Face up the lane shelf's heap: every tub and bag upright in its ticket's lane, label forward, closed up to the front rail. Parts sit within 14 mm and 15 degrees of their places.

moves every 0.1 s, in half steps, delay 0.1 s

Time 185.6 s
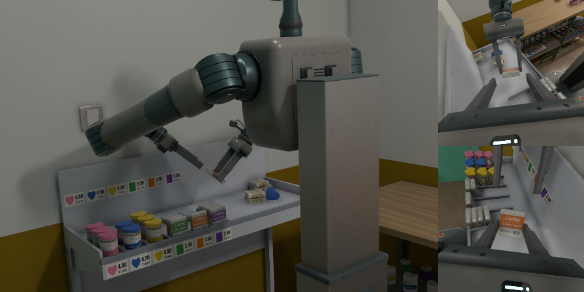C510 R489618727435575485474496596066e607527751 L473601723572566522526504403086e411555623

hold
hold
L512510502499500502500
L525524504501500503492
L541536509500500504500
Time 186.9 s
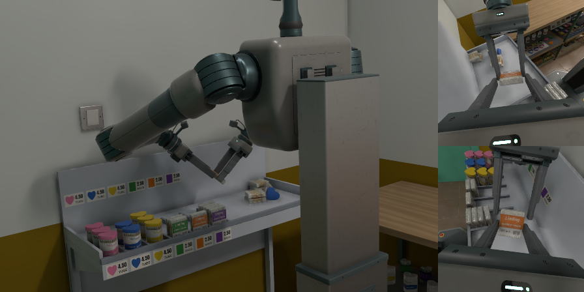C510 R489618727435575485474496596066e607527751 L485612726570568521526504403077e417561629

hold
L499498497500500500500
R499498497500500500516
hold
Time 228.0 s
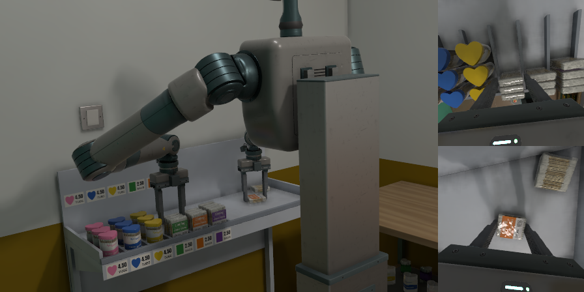C510 R528651760500600500596500529075e600539749 L450639672499600501581500559073e407567598

R502490496 L501476498
R502476496 L501454498501500498500
R499462497 L504434502501498498500
R494444494501500503500 L509418516502488492500
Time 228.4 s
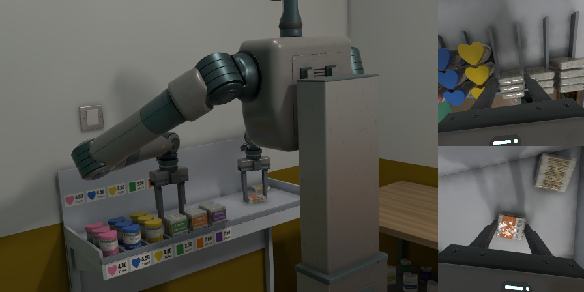C510 R528650760500600500596500529075e601538749 L450635672499600501581500559073e406565598

R485430485498500508500 L518414535502476483500
R465424467497502519500 L531424560503460470500e501482532
R439424449493502530500 L540436581502446458500
R413428430490502543500 L548444596502436451500
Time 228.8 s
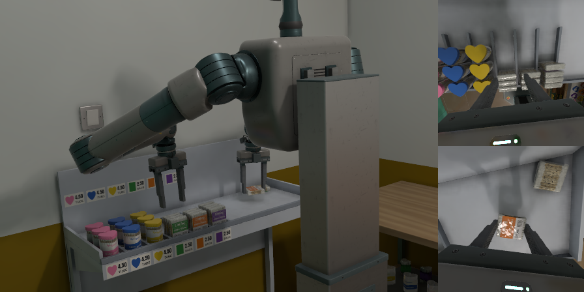C510 R525639757494600499596506529075e606533750 L452622678509600503571491569073e405561603

R397432417487500552500e530504496 L551448603499432447500
R388432409487500557500e528510495 L553450604493432446500
R385432406486500559500 L553450604489434444513
R385432406485502558500 L552448606485436444500
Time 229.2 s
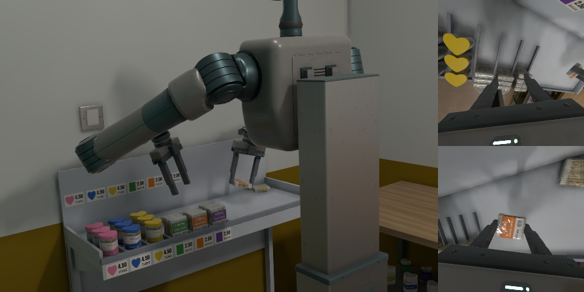C510 R508629744467594493590533527075e611534749 L460614694535593509536477590073e409565610

R390432409486502556500 L550448605481436442500
R406440422487502550500 L550448605477440442500
R428452436490500540500e498532492 L547448598474444443500
R454468459493500526500 L540454585478454449500
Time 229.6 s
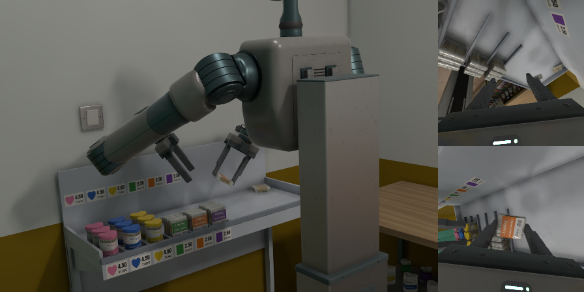C510 R492619731442580487577560523074e612540747 L468606712559579516496483598086e416568619

L533462566481464460500
L521476541488478475500
hold
hold
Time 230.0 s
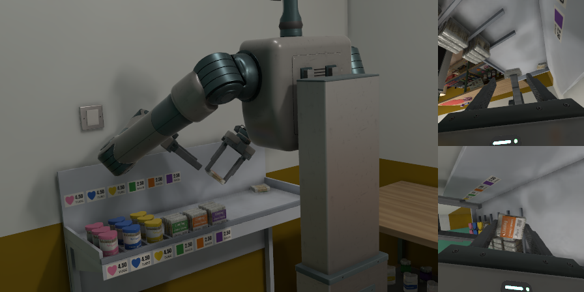C510 R487616727435575485572566521074e612541747 L473601722571567521475496597086e420569624

hold
hold
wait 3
L498500495
hold
